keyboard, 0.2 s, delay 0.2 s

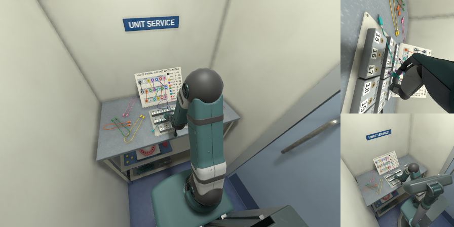R 22 651 567, 38 69 61, -85 0 53, 2, tips 19 34 106, 19 56 108, 6 45 62. Base. Head -19 47. Camera 740, 0 73 68, 100 0 0

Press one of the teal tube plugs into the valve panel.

> d1 f14 w1 i6 q2 l2 x2 thumb 0 -1 1 index 0 2 2
